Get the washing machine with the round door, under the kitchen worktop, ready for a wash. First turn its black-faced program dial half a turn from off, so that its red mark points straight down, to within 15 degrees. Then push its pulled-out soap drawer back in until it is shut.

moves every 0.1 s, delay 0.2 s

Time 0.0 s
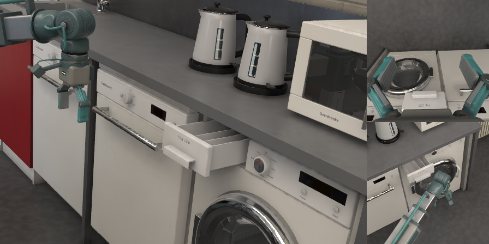C519 R441615562500600500440500580096e420564573

hold
R507502497498499498500
R518505491494498496500
R532510484489497493500
R544513479484495490500
R551515477481493488500
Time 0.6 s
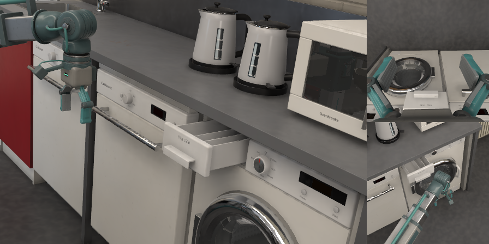C519 R446617560503600495439506579096e422565574

R553515478480491487500
R552515480479490487500
R550514483480489487500
R547514485480489488500
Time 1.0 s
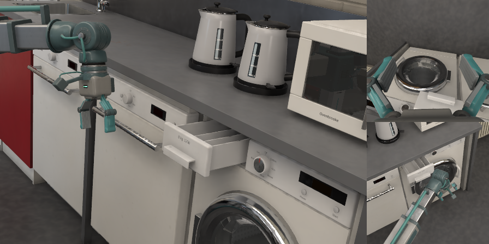C519 R463622552518595474434531569096e430572577

R546514488480488488500
R544513490480487488500
R542513492480486489500
R541512495481485489500
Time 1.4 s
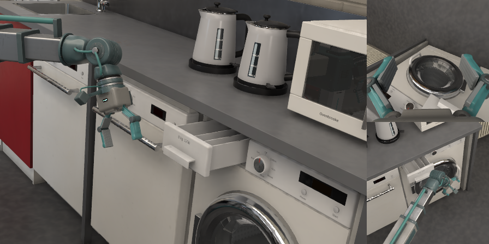C519 R478627547534584457432553550096e436581581

R539513497481485490500
R537512499481485490500
R536511501482484490500
R535511503482483491500
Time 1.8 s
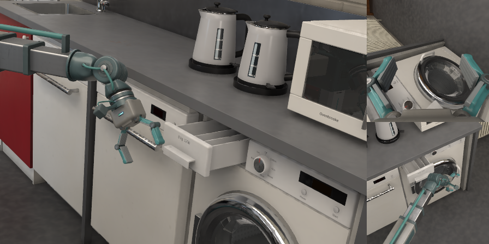C519 R492631546551568447432569525096e439592584

R534511505483483491500
R532511506483483491500
R531511508484482491474
R529511509484482492500
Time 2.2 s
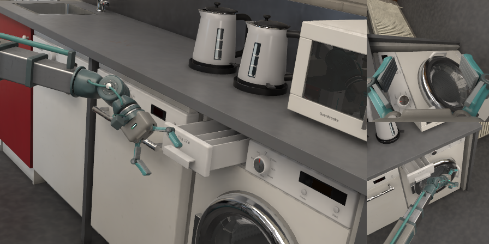C519 R503635547567551446438578497096e442603585

R529510510484481492500
R528510512485481492500
R527509513485481492500
R526509514486480493500
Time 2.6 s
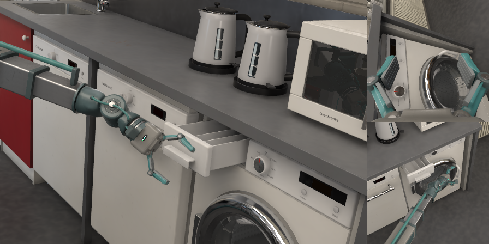C519 R513638550582535454448580470079e443614584

R526509515486480493500
R525509516486480493500
R524509517487479492500
R523510518487479493500
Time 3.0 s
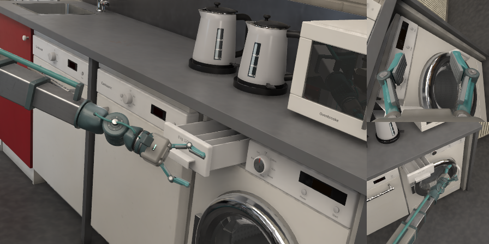C519 R522641554593521469464577446070e446623580

R523509518488478493500
R523509519488478493500
R522508519488478493500
R522507519489478493500
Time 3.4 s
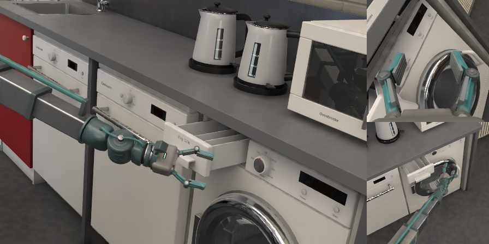C519 R530644560599511490486569429070e451631574

R521507519489478493500
R521507519489478494500
R520507519490478494500
R520506519490477494500
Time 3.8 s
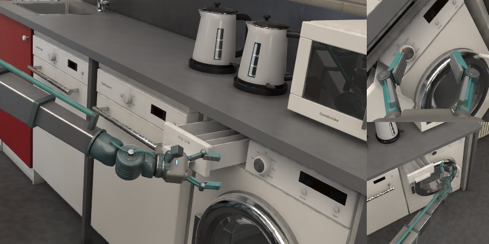C519 R537646566599503514510559420070e459637567

R520506519491477494500
R520506519491476494500
R519506518491476494500
R517505516492478495500
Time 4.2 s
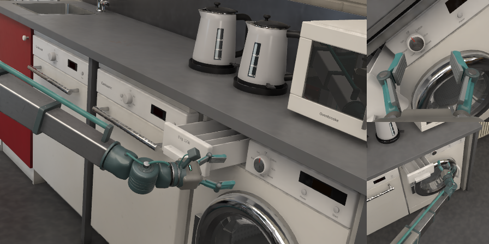C519 R544648573592500539534549420070e470641560

R515504513493482496500
R510503509495487497500
hold
hold
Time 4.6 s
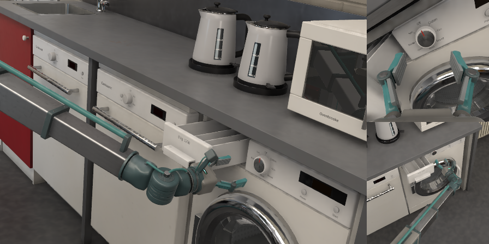C519 R549650577581500559554540426070e481643553

hold
R501500501
R507500506496500497500
R515500512492500494500
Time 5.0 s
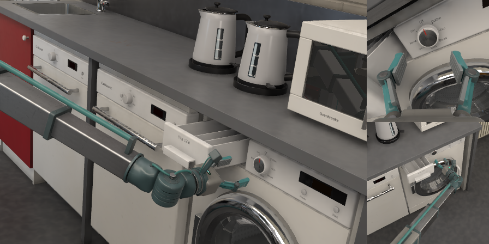C519 R550650578579500561556539427070e483643553

R523500518488500490500
R529500522485500488500
R530500525484500487500
R529499524484500487500
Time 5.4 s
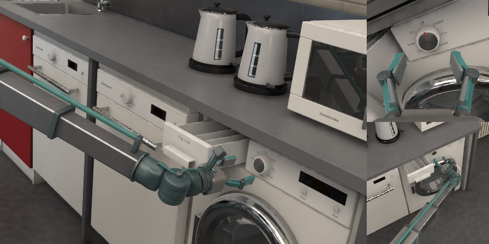C519 R556650583579500561559525423070e489643557

R525499520486500489500
R520499516489500492500
R514500511
R509500508497501498500
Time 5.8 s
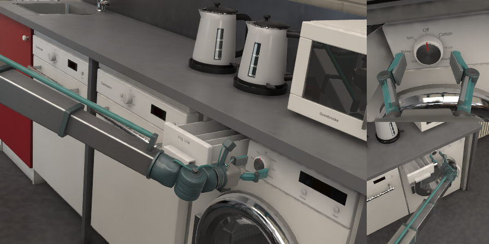C519 R565650589579500561561504421070e497643563

hold
R502500502
hold
R500500500500500500460
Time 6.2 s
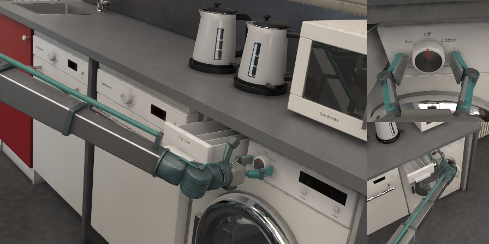C519 R567650591580500561561500420070e499643565

R500500500500500500460
R500500500500500500460
R500500500500500500460
R500500500500500500460
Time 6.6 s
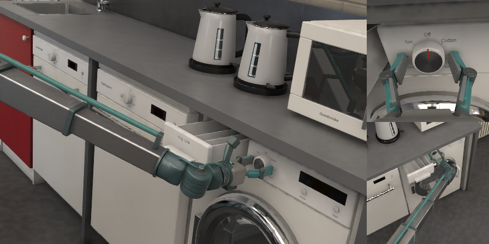C519 R568650592580500561561500420055e499643565

R500500500500499500490
R500500500500499500490
R500500500500499500490
hold
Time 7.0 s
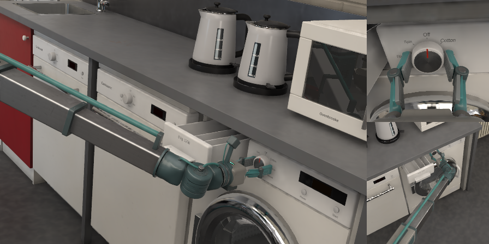C519 R568650591580500560560500420050e499643565

hold
hold
hold
R500500501509499507500
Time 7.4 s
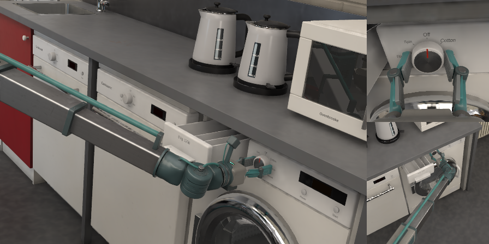C519 R568650591580500560560500420050e499643565

R500500501519499515500
R500500501533499526500
R500500500544500534500
R500500500551500540500
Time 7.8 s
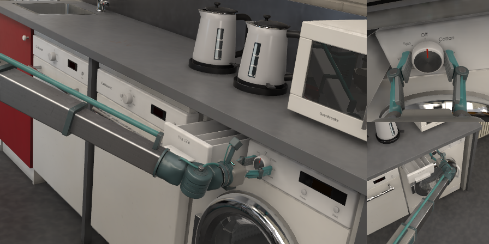C519 R568650591580500560559522422050e499643565

R500500500554500542500
R500500500555500542500
R500500501555500542500
R500500501555500543500
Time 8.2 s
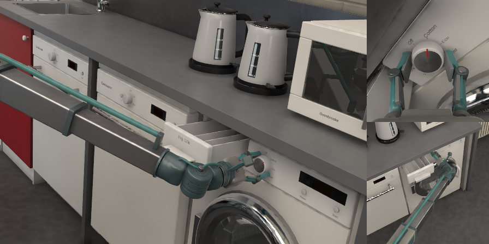C519 R568650591580500560534583455050e499643565

R500500501555500543500
R500500500555500543500
R500500500555500542500
R500500500555501543500
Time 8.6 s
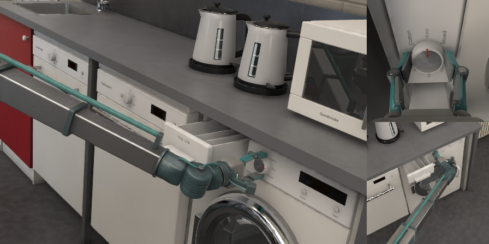C519 R568650591580500560488598516050e499643565

R500500500555501542500
R500500501555501543500
R500500501553501541500
R500500500545501534500
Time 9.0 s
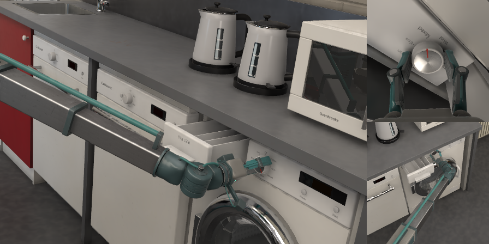C519 R568650591580501560449555567050e499643565

R500500500533501526500
R500500500520501515500
hold
hold
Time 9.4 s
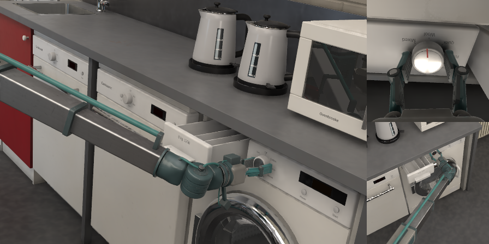C519 R568650591580501561439503580050e500643564

hold
hold
R500500501500501500519
hold
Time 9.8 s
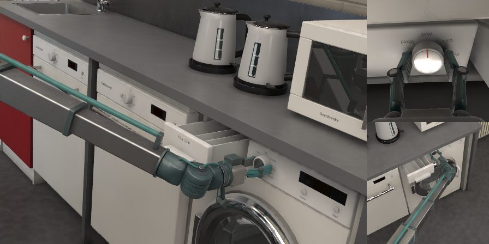C519 R568650591580500561439500580050e500643564

hold
R500500500
hold
hold
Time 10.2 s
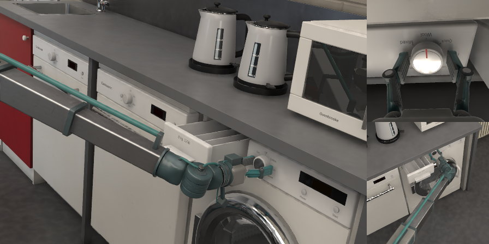C519 R568650592580500560440500580069e499643565

R496500496
R488500490
R476499481
R464496472
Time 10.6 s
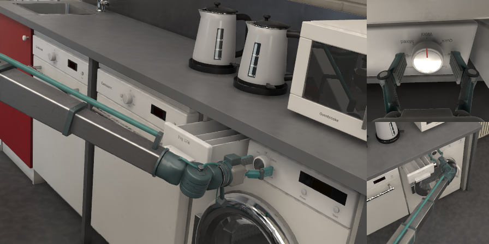C519 R566650590580500560440500580070e498643564

R455493467500500500460
R451491466500500500460
R449490471500500500460
R447491475
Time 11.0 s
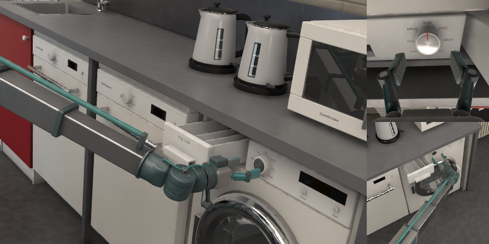C519 R553648581580501560440500580070e485641556

R445492484500500500460
R443495494500500500460
R444497507500500500461
R446499519
